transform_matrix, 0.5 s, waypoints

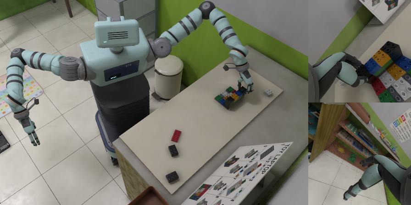R 264 -498 824, 0 0 -100, 100 0 0, 81, tips 13 -10 103, 18 89 104, 3 90 105. L 474 544 896, 1 -1 -100, -96 -27 -1, 25, tips 12 -20 104, 19 -58 105, 5 -58 105. Base. Camera 1049 -216 1892, -55 24 -80, 41 91 0
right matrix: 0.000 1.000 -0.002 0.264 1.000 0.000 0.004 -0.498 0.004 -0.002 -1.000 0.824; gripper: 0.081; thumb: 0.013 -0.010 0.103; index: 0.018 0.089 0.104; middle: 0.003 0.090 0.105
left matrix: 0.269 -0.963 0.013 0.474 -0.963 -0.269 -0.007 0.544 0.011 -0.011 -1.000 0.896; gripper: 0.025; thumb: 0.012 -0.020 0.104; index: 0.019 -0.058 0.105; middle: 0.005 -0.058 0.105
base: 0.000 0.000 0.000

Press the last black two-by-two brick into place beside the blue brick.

right matrix: 0.000 1.000 -0.003 0.264 1.000 0.000 0.005 -0.498 0.005 -0.003 -1.000 0.823
left matrix: 0.255 -0.967 0.027 0.474 -0.967 -0.255 -0.007 0.544 0.013 -0.024 -1.000 0.894; gripper: 0.010; thumb: 0.016 -0.053 0.090; index: 0.018 -0.041 0.100; middle: 0.005 -0.042 0.099
